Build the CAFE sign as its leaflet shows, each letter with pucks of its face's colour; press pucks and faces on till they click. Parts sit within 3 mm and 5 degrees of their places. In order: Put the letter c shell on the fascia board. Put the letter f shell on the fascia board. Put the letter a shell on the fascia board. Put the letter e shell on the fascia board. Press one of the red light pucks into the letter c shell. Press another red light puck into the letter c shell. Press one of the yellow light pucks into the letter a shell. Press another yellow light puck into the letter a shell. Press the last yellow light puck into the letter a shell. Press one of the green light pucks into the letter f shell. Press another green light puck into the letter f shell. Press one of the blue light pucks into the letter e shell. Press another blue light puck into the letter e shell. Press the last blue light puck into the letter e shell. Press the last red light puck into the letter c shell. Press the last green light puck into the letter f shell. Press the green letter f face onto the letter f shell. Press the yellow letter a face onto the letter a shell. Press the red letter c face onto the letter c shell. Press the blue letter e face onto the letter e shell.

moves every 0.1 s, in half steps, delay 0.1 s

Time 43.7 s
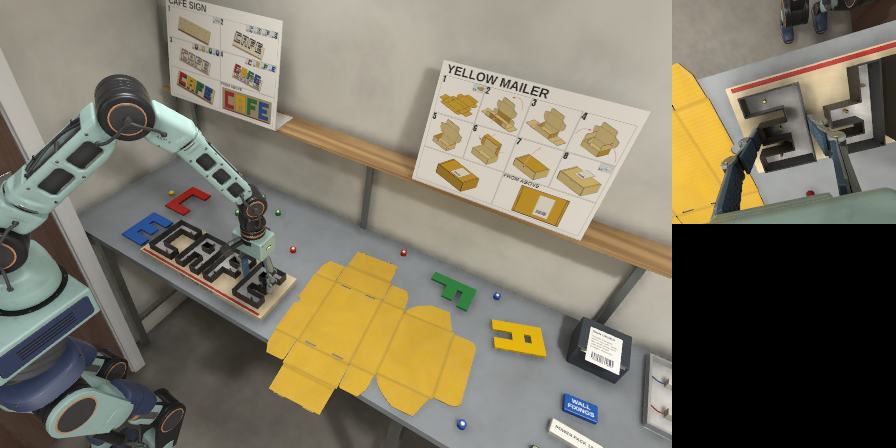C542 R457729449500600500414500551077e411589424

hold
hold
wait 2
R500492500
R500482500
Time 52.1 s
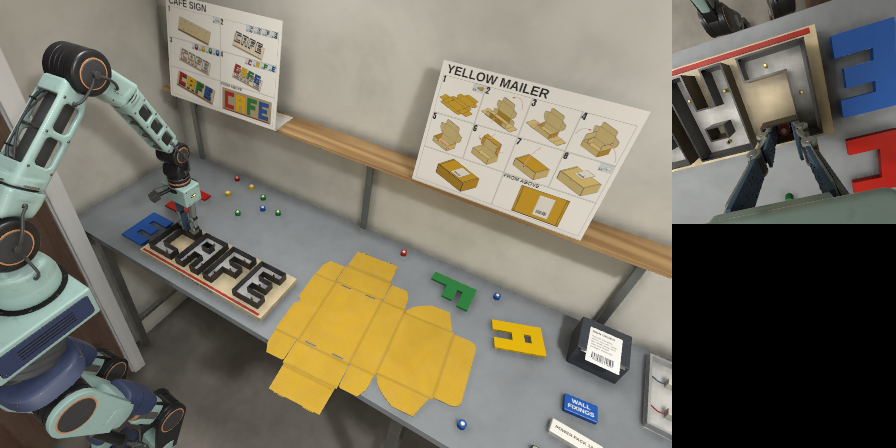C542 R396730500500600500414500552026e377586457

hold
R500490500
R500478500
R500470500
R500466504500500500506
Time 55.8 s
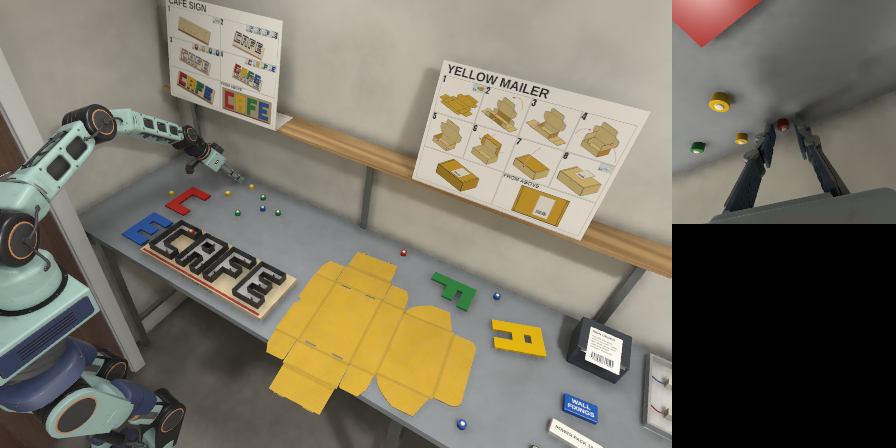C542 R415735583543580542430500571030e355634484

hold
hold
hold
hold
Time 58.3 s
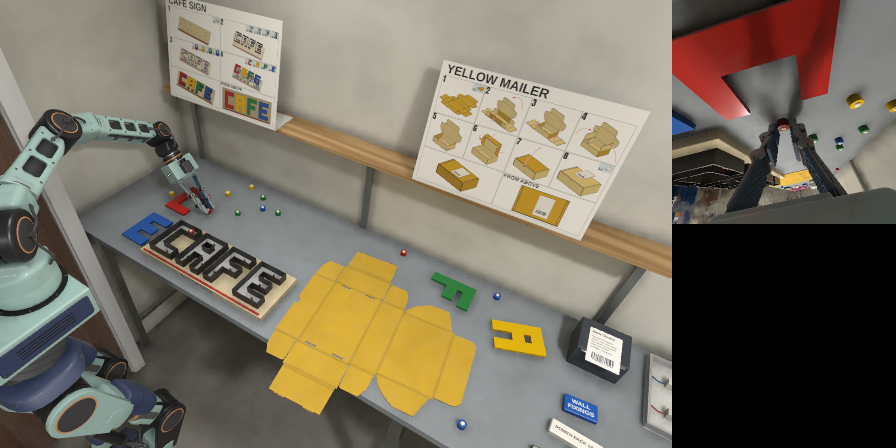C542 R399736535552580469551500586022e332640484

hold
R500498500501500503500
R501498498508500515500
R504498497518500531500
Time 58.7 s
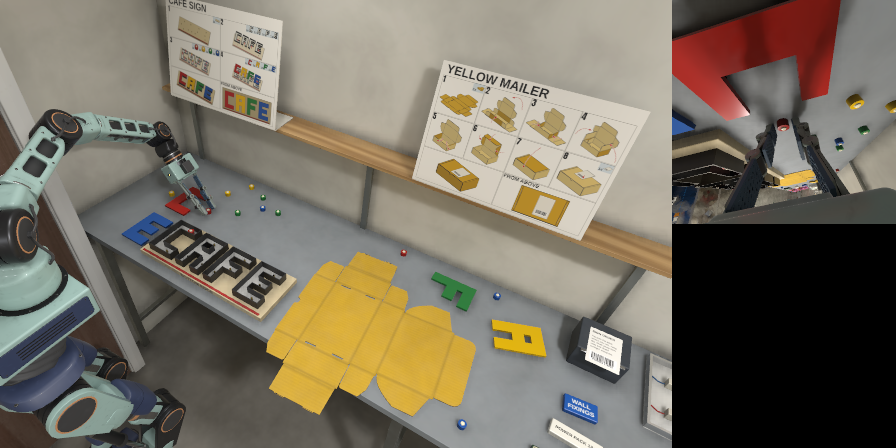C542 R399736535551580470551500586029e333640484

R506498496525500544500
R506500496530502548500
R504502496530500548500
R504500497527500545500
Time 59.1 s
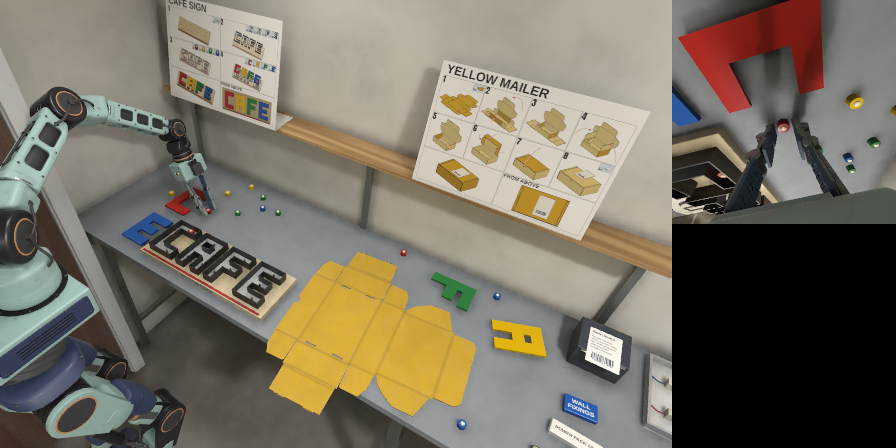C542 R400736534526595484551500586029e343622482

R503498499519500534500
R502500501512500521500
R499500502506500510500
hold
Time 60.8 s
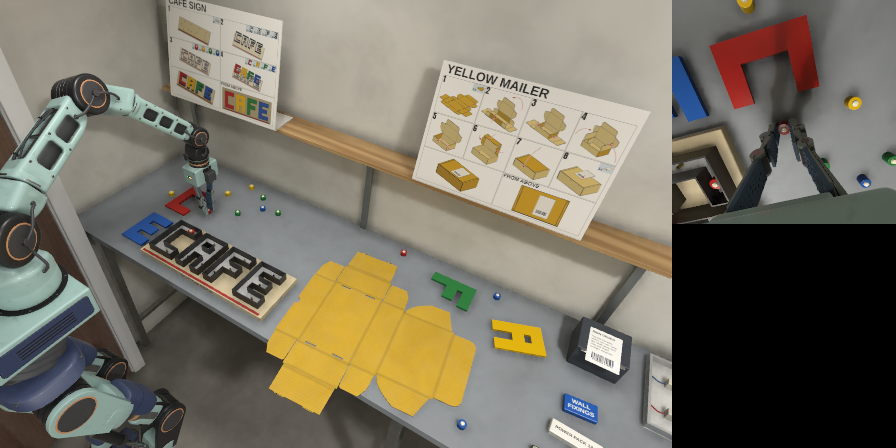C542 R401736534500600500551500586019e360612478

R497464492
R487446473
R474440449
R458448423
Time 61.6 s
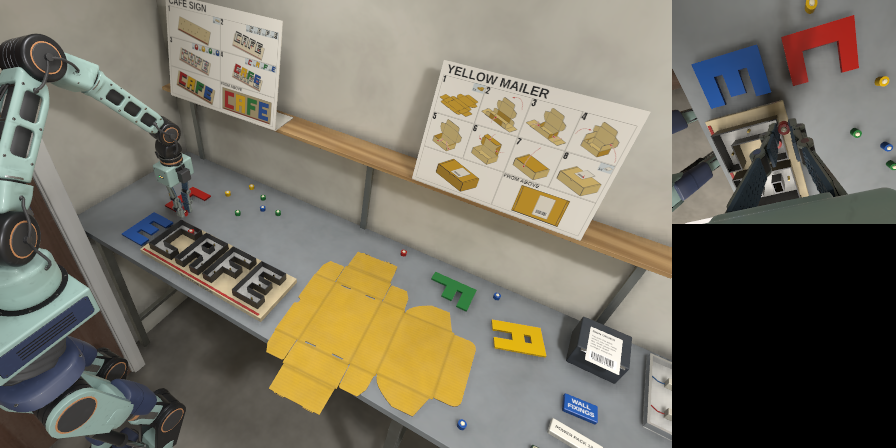C542 R388719509501600501551499586019e352586463

R460508424
R477524457
R490528484
R497520496
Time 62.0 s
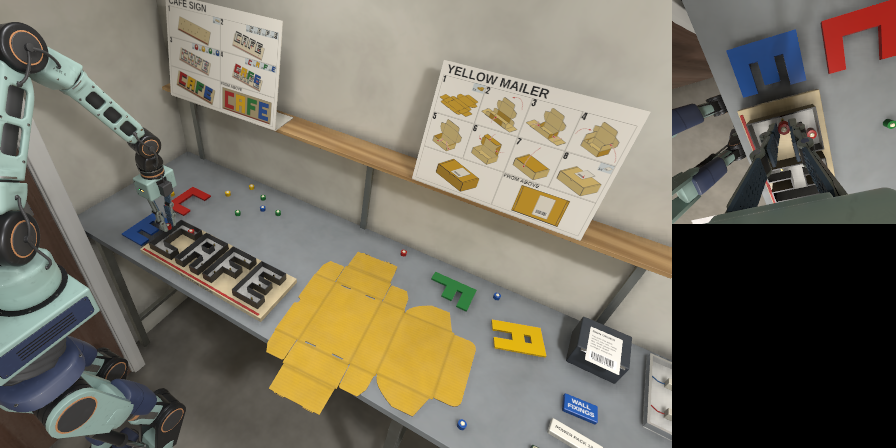C542 R380721495500600500551500586019e349578456

hold
R500500500
hold
R500502500
R501506498
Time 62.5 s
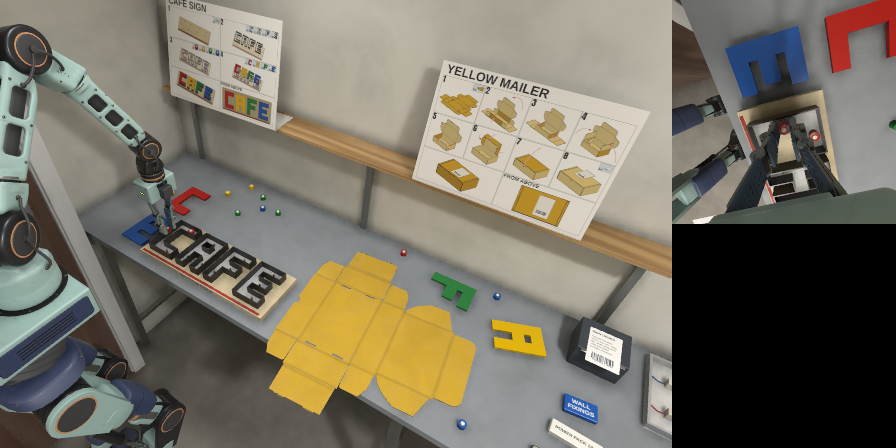C542 R380723495500600500551500586019e349580457

R501512498
R501514498
R502512501
R502512501
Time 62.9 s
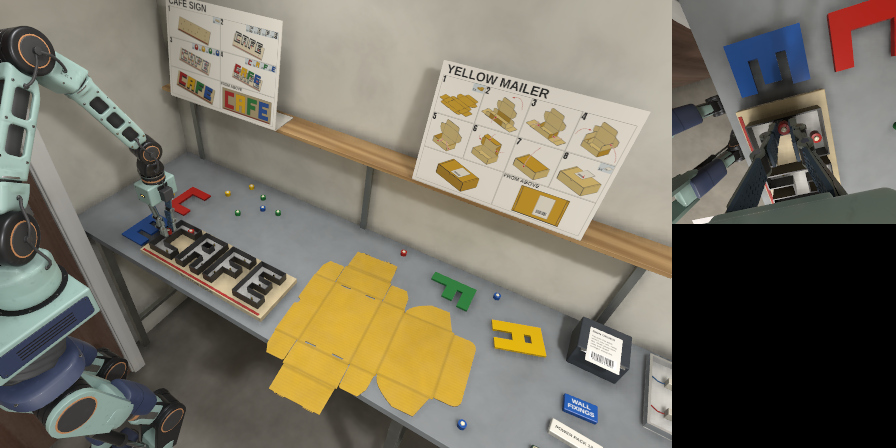C542 R380725494500600500551500586019e350581459

R500512500
R500516500
R498518499
R500520500
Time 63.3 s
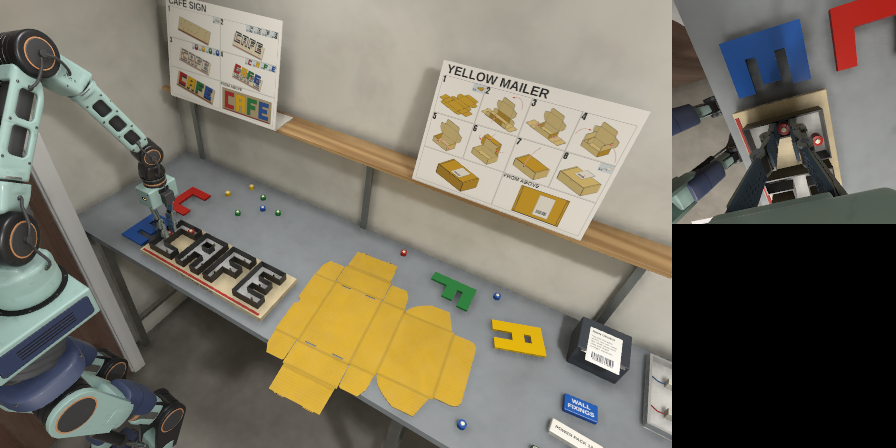C542 R381728494500600500551500586019e351583460

R500522500
R500518500
hold
hold
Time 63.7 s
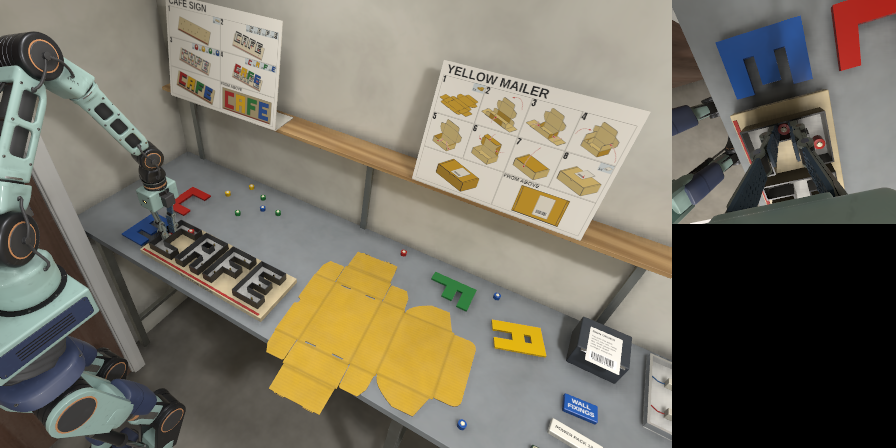C542 R380730495500600500551500586019e352584462

R500510500
R500504500499500502510
R500502500499500502508
hold
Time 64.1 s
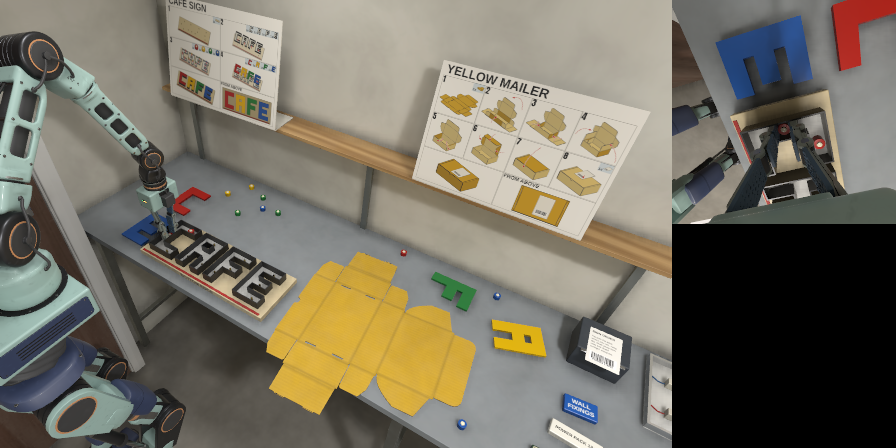C542 R380730495500600500551500586021e352584461

hold
hold
hold
R500490500
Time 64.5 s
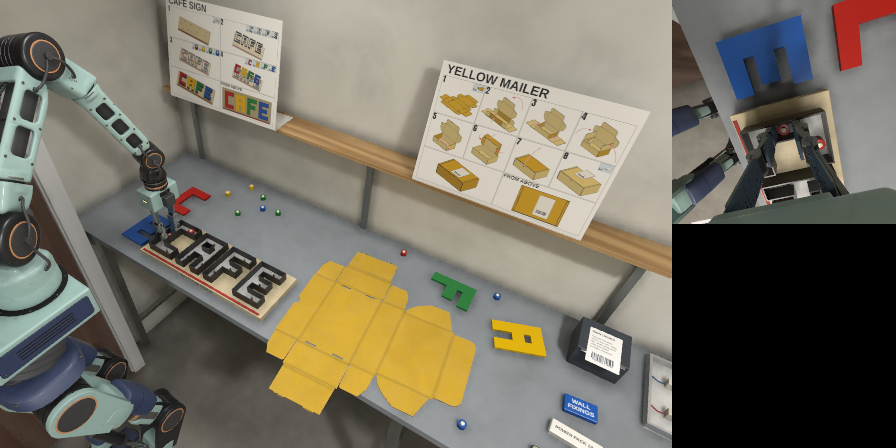C542 R381730495500600500551500586027e352584462

R500480500
R500470500
R498466504500500500506
R493474523
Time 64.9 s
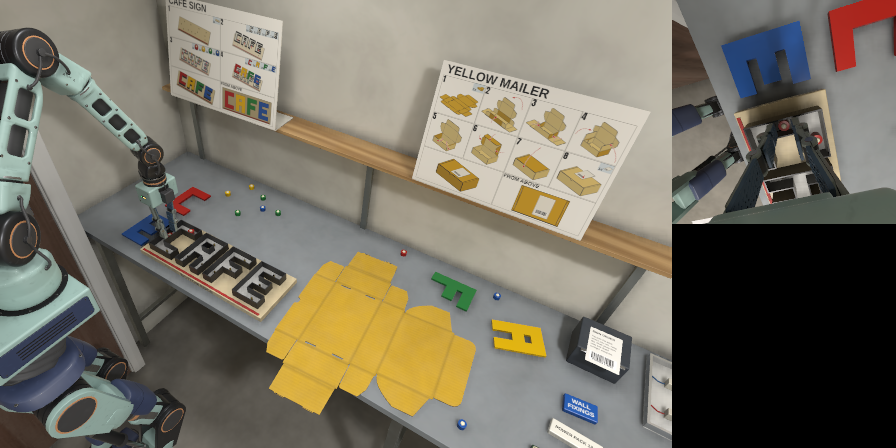C542 R381725495500600500551500586027e351582459

R487490549
R479502577
R474506592
R470508604
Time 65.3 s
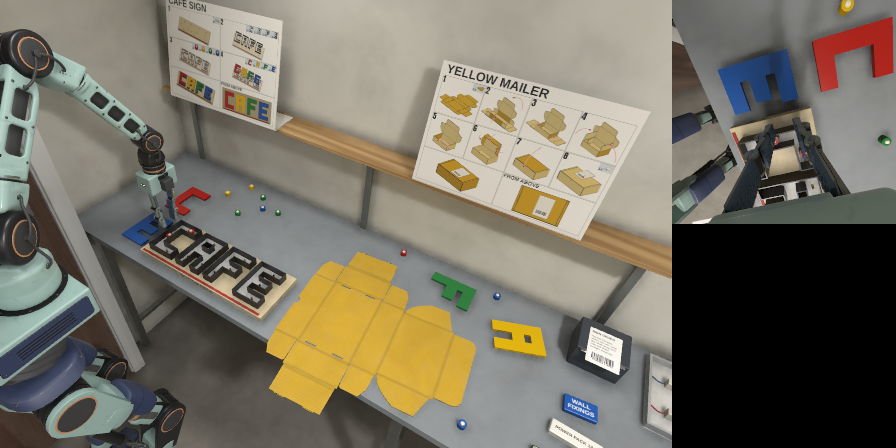C542 R376723510500600499551501586033e345586463

R468510609
R467510611
R468508609
R468508609503500499500
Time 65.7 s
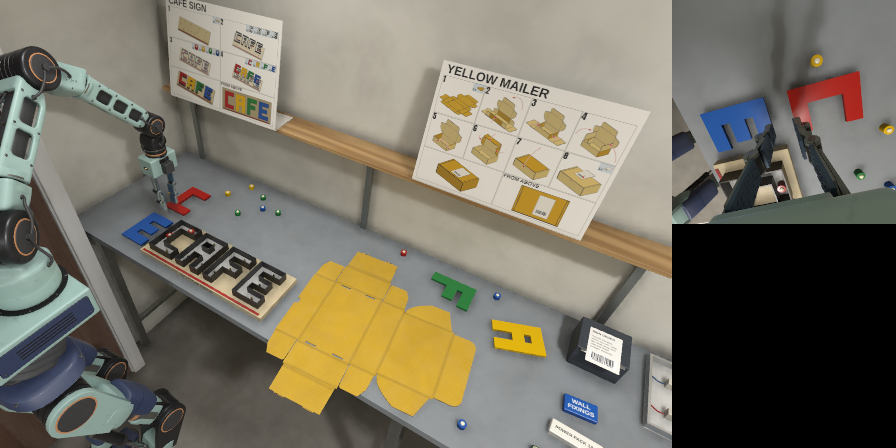C542 R370725530500600499551501586033e341595471

R470510604
R474510592
R479510572
R487514547
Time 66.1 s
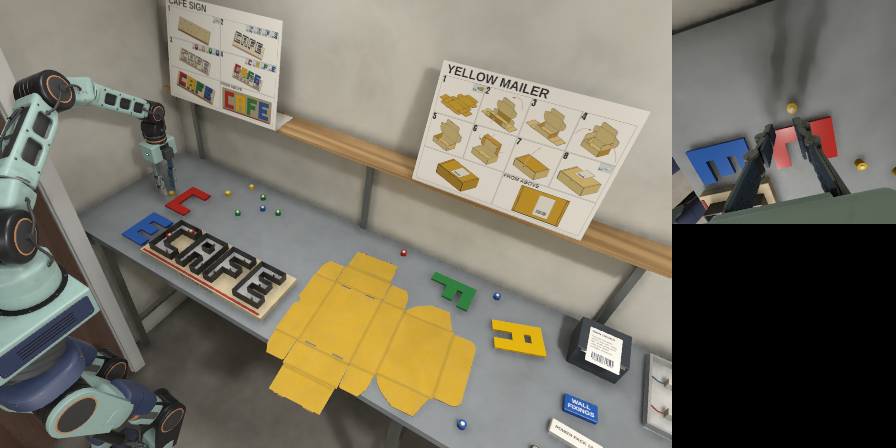C542 R364727551500600499551501586033e340612479

R494516526
R499512511
hold
hold
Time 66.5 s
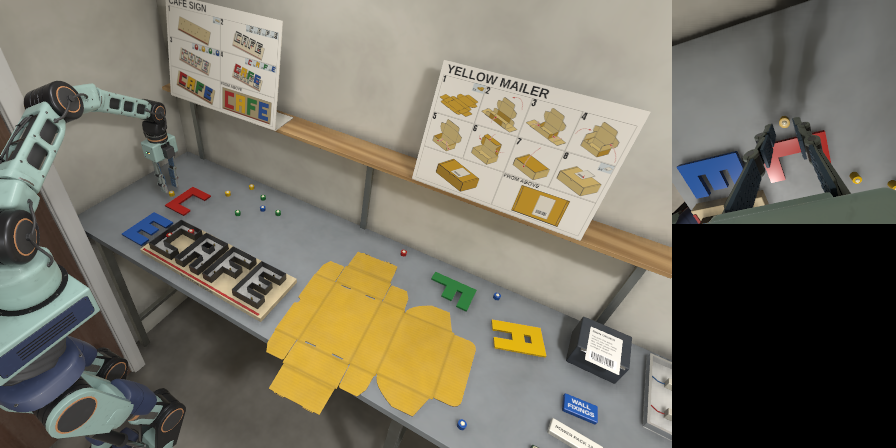C542 R362729556500600500551500586033e341619481

hold
R499508502
R499516502
R500522500
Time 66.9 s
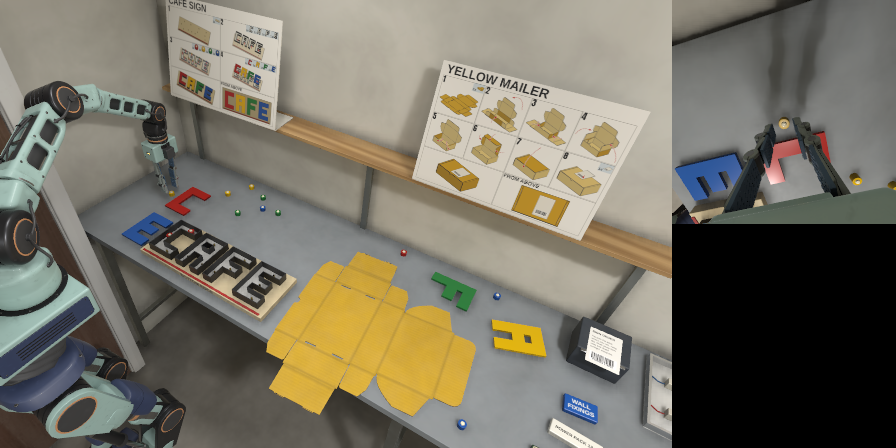C542 R362730556500600500551500586033e341619482

R500524500
R500520500
R500512500
R500506500
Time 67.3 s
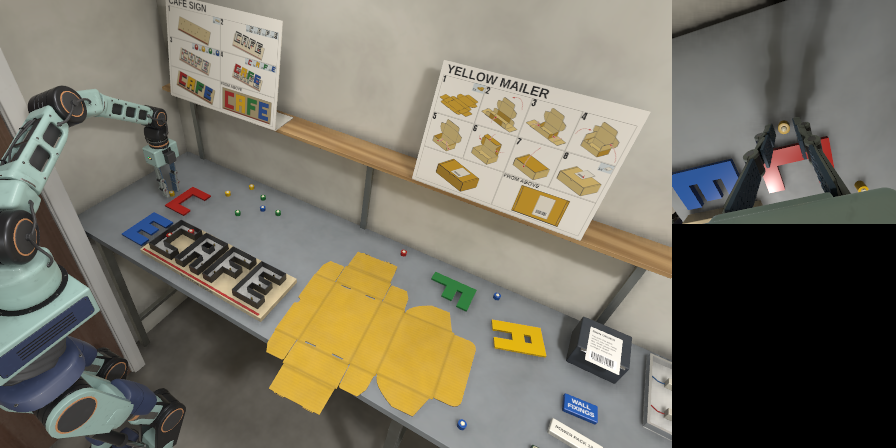C542 R362735557500600500551500586033e341623482

R500504500
hold
R500500500500500500476
hold
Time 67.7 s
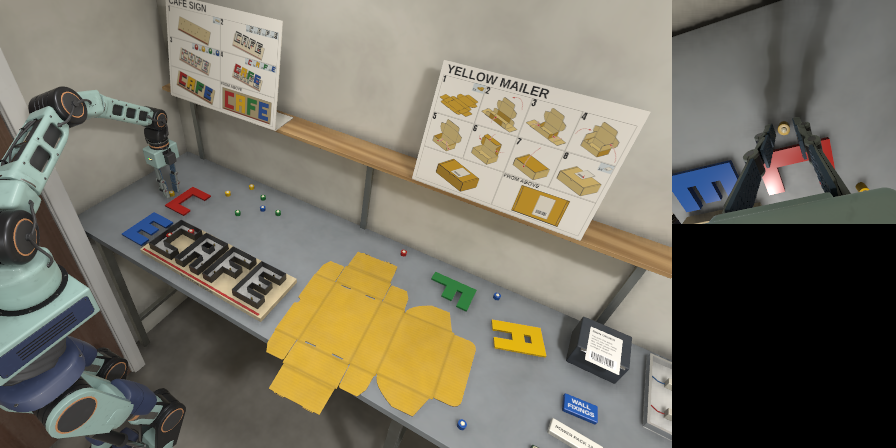C542 R362735557500600500551500586032e341623483

hold
hold
hold
hold
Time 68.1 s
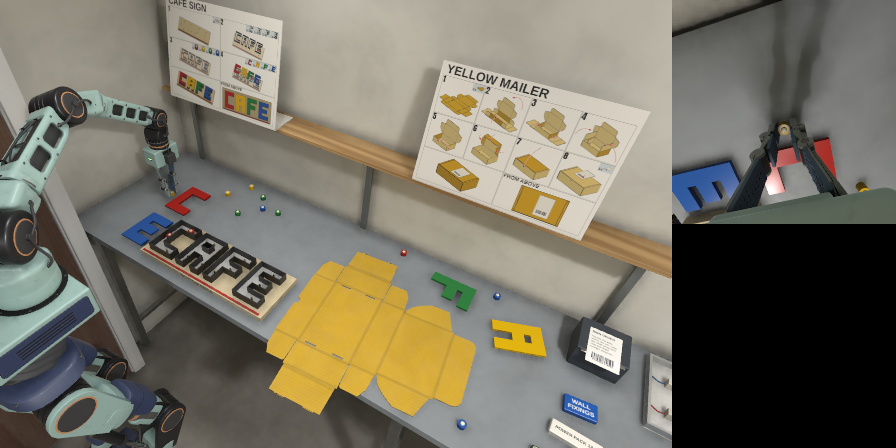C542 R362735557500600500551500586019e341623483

hold
hold
R502484496
R504464491
R514450467
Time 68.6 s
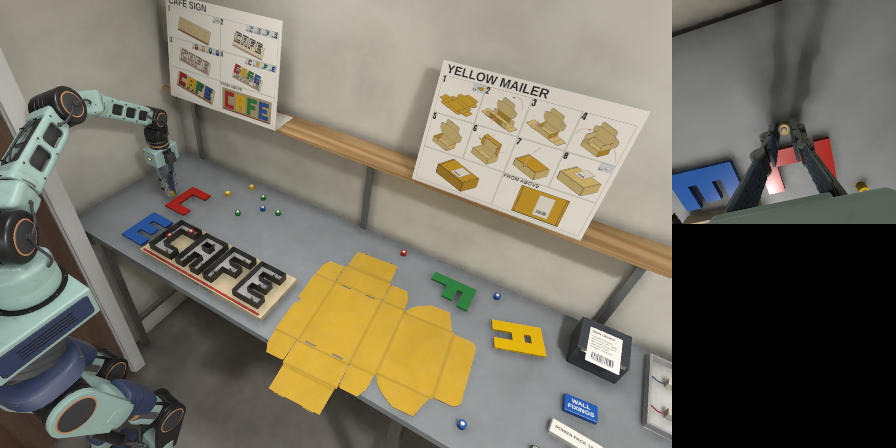C542 R362734556500600500551500586018e341622482

R526450439
R539464412
R549482393
R554490384
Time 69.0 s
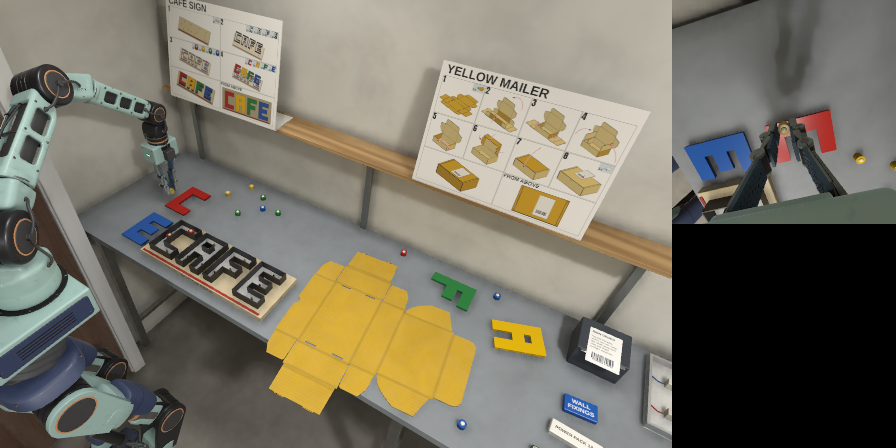C542 R368725544500600501551499586018e341605476

R553490381
R552490383
R555492382
R555492382
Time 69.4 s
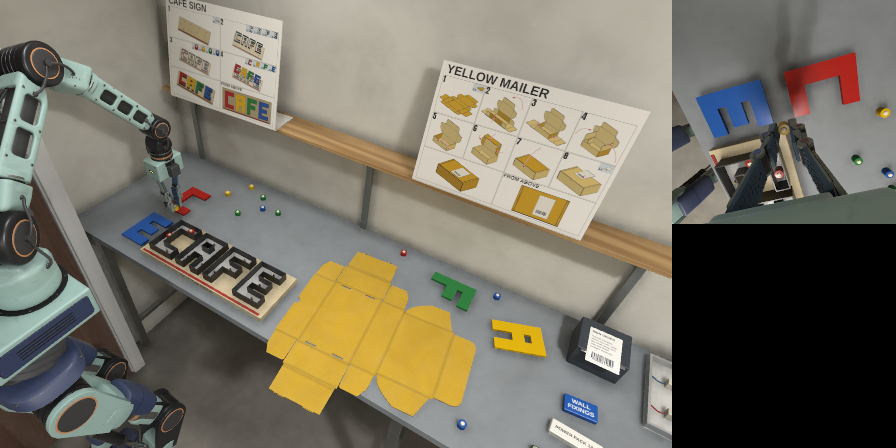C542 R379722519500600501551499586018e347590466

R555492382
R551490385
R550492386
R547494396
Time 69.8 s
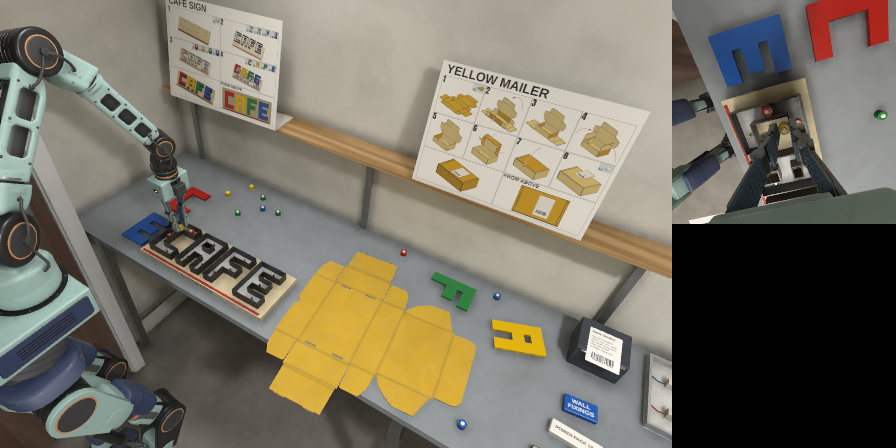C542 R391721493500600501551499586018e356579456

R538500414
R525512445
R513520473
R504516491
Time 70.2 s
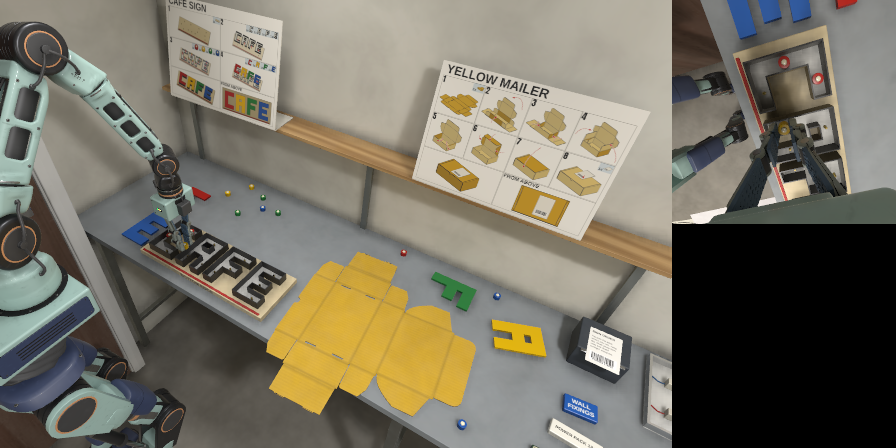C542 R399721475500600501551499586018e364575449

hold
hold
R500500500
hold
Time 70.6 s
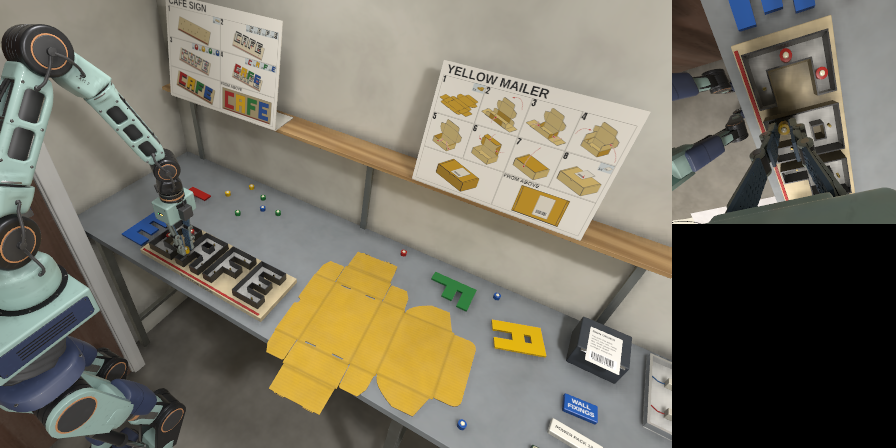C542 R400723474500600500551500586018e365576450

R500506500
R502512501
R502514501
R500512500
R500510500
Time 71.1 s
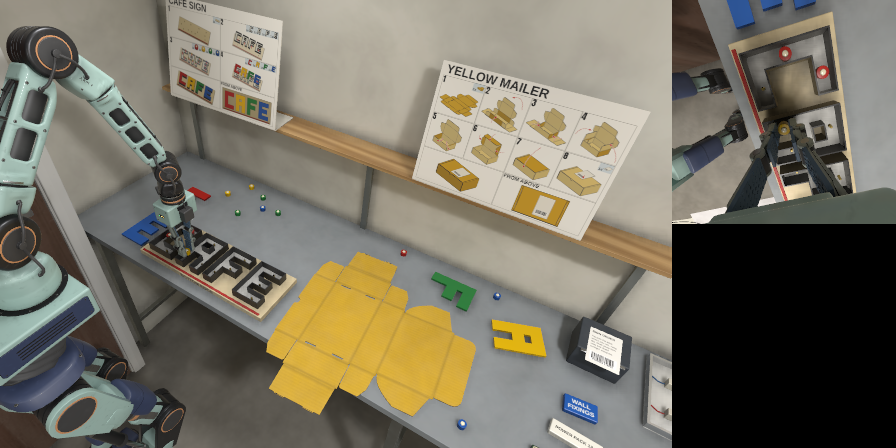C542 R400725474500600500551500586018e367577451

R500512500
R500516500
R500518500
R500520500
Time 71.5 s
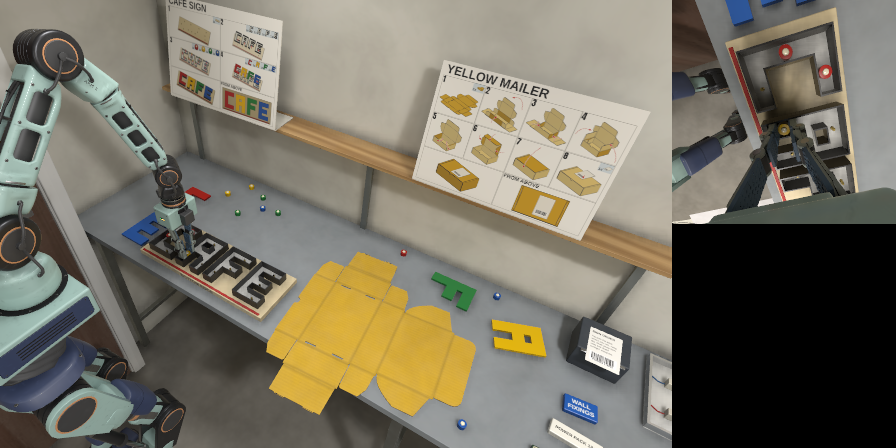C542 R400728474500600500551500586018e368579452

R500522500
R500518500
R500518500
hold
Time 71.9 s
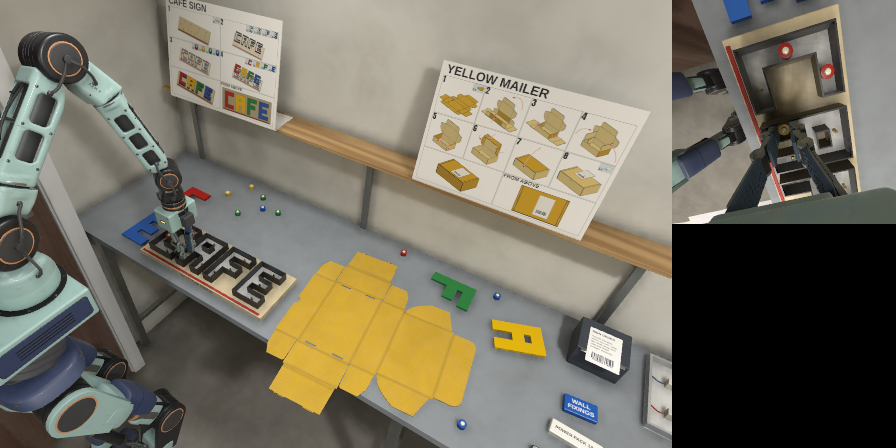C542 R400729474501600500551500586018e370580453

hold
R500510500
R500504500499500502510
R500502500499500502508
hold
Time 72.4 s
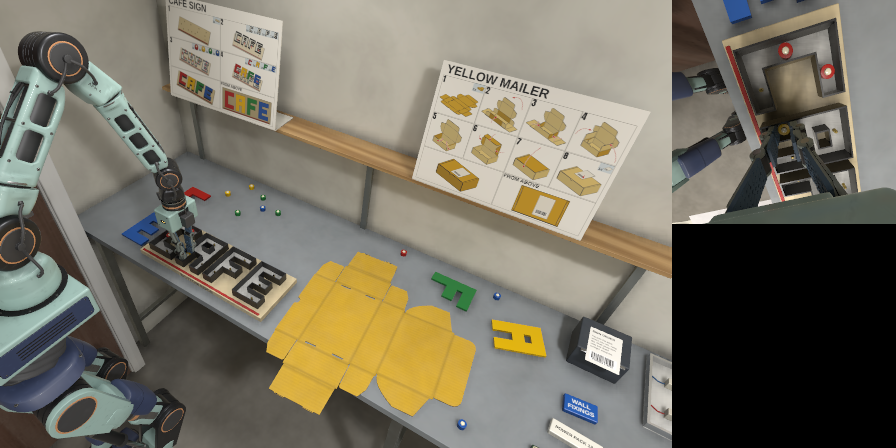C542 R400729474500600500551500586019e369580453

hold
hold
hold
R500490500
R500480500
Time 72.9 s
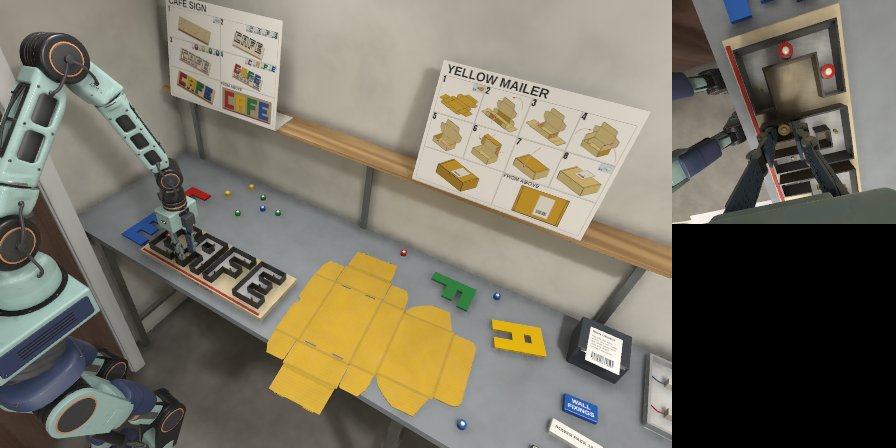C542 R400730474500600500551501586027e370580454

R500470500
R500466504500498500506
R504466522501494498500
R505470547501488498500
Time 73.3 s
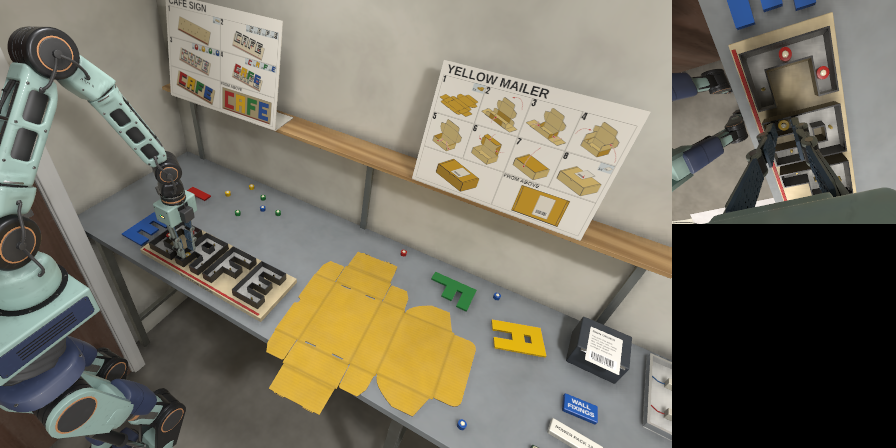C542 R400724474500600500551500586027e366576451

R510486583502478496500
R512502609502468492500
R514508623503458490500
R512508627503452490500
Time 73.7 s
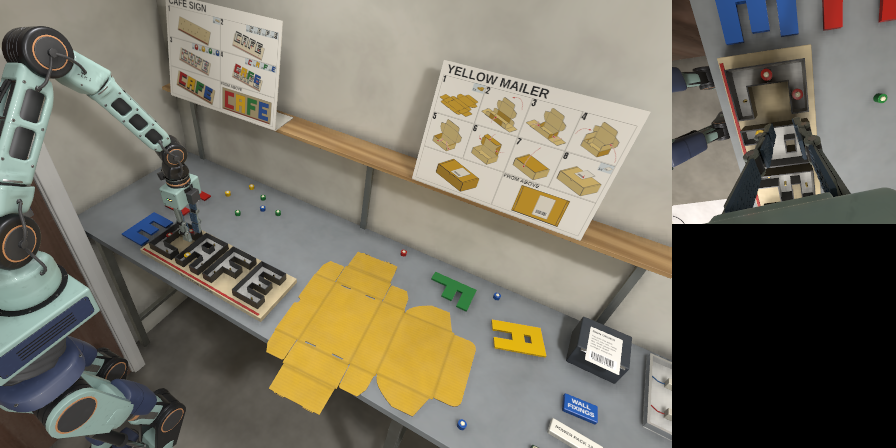C542 R402720490503600501536498593033e362579455

R512506627504448488500
R514506628504446487500
R514506628503446486500
R513508630500446487500
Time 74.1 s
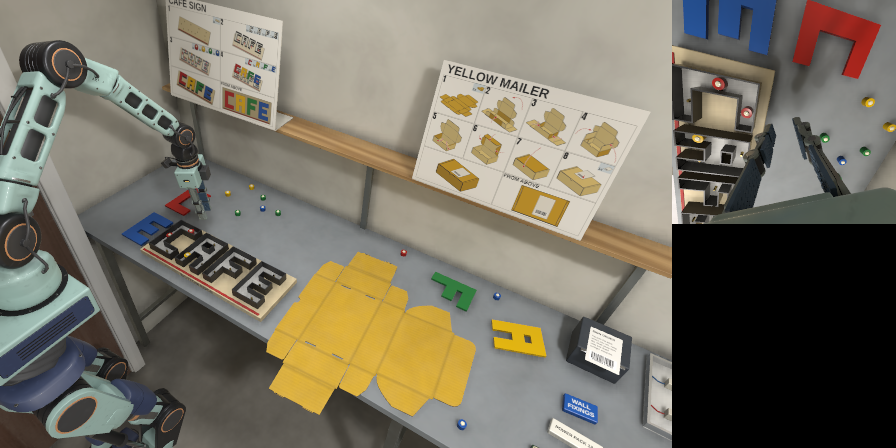C542 R405722518510599505499495600033e361590465

R513508630500450487500
R514508623500456487500
R513512607501466489500
R513518589501476494500
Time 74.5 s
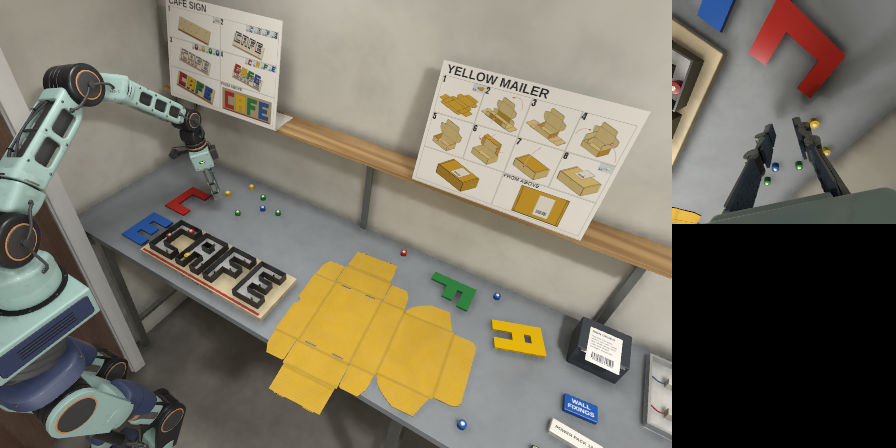C542 R407723546517598508462499593033e362606475

R513524555502486496500
R511528528504494497500
R505518507503498499500
R502506501
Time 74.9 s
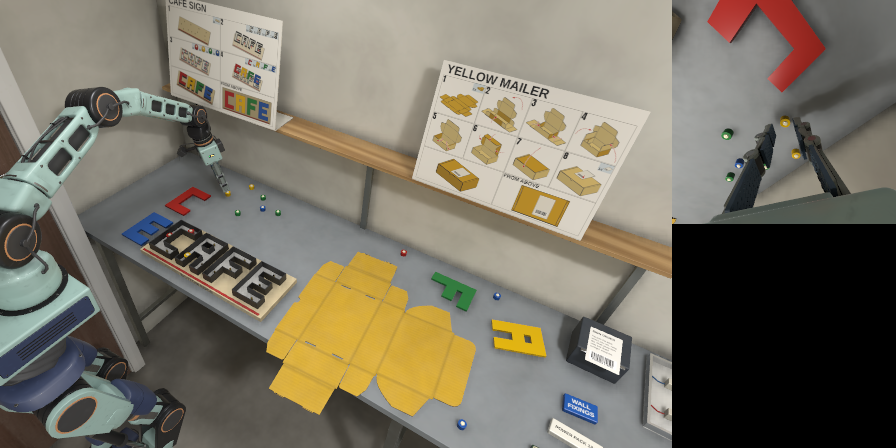C542 R410728559520598510451501587033e364620480

hold
R500500500
R502502501
R504510502
R505520503
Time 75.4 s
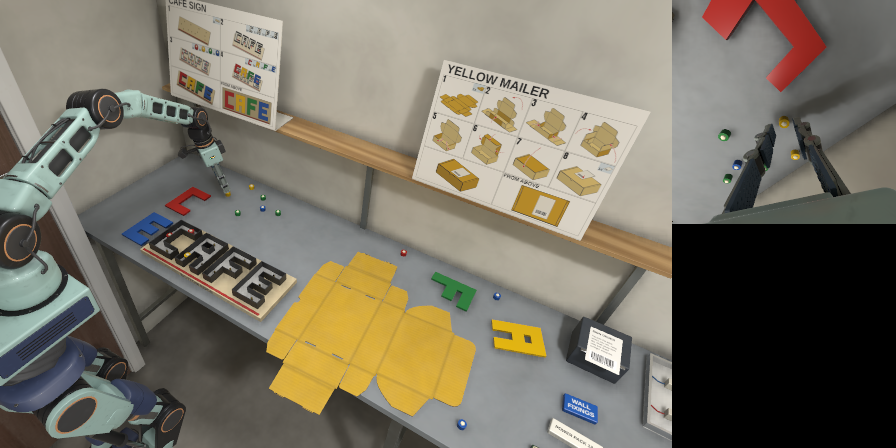C542 R410729559519598511451500587033e365621480

R507526504
R507526504
R504520502
R502514501
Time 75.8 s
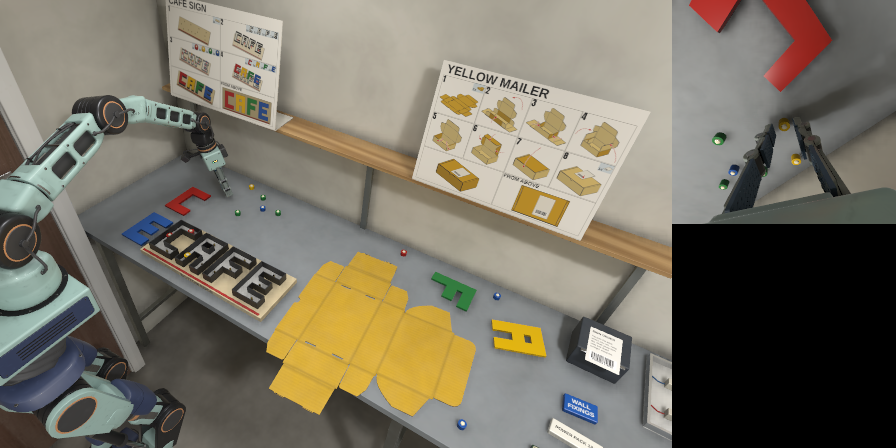C542 R412734560519598510451500587033e366625481

R501508503
hold
hold
R500502500501500498476
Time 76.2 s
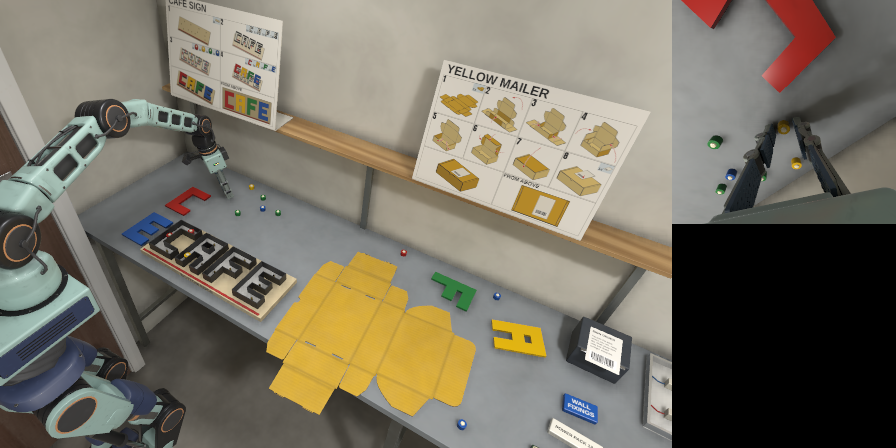C542 R412736560519598511451500587033e367627481

hold
R500500500500500500500
hold
hold
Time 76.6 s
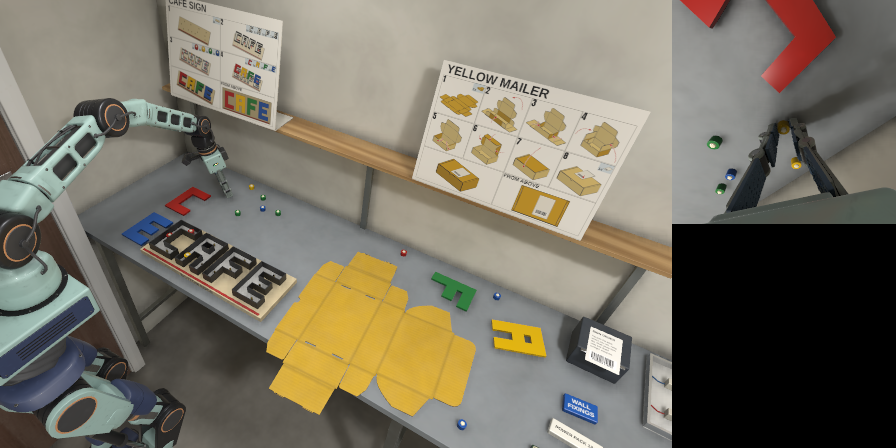C542 R412736560520597511451500587019e366627481

hold
hold
hold
R498494490
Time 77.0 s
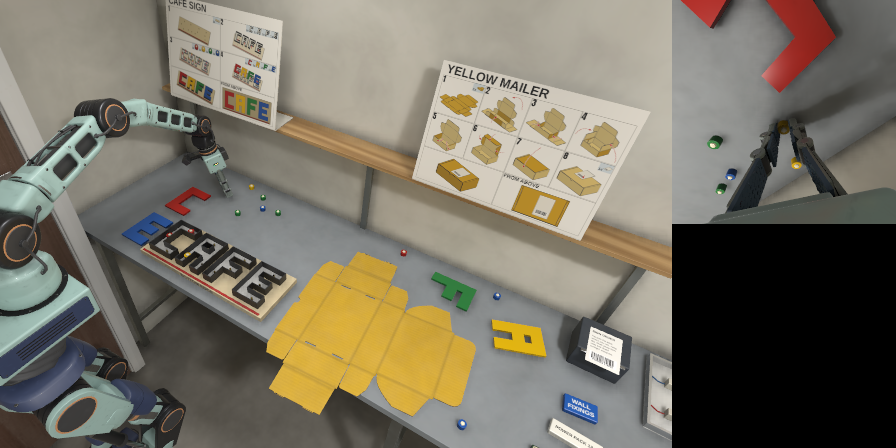C542 R412736560520597511451500587018e366627481

R498486477
R497488456
R497494438
R497500434
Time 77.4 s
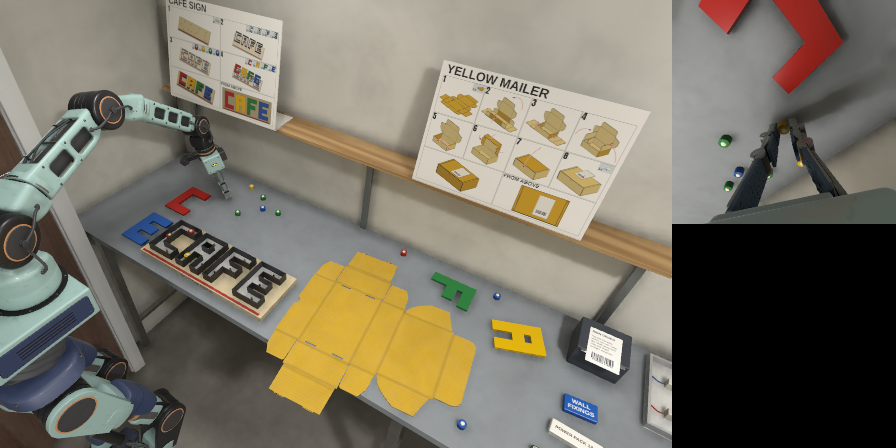C542 R411734555520597511451500587018e365620480

R497502438
R499508457
R500510478
R500510491
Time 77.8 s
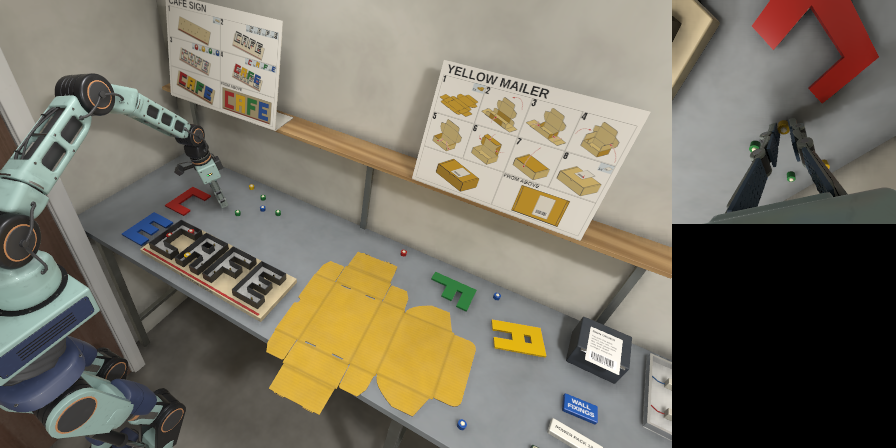C542 R411734543520597512451500587018e364610476

R500506500500500500511
hold
hold
R500500500
